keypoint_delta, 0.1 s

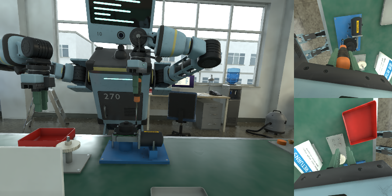R -384 130 535, 0 100 -1, -3 0 100, 19. L -39 63 627, 0 100 0, -29 0 -96, 29. Base. Camera 318, 1 15 99, 100 -4 0

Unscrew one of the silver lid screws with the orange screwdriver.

R500500500 L499500500500500532500500466 B500500500
